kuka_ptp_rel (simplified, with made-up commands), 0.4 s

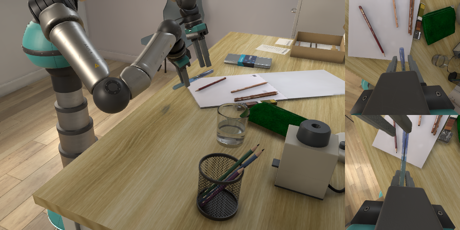R joints 28 47 -27 123 61 -86 30, 405 -139 93, 34 36 -87, 32 -91 -25, 15. L joints 102 9 -110 80 97 -54 86, 492 -99 138, 25 -28 -92, 22 -92 34, 30. Torso joints 273. Camera 115 -1044 504, 23 84 -50, 97 -26 1

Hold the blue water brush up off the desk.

R: PTP_REL {A1 0.51, A2 -0.09, A3 -0.30, A4 -0.01, A5 -0.09, A6 -0.61, A7 0.02}
R: GRIP(0.0)
L: PTP_REL {A1 -1.09, A2 -0.88, A3 -0.18, A4 -1.45, A5 -0.40, A6 0.42, A7 -0.41}
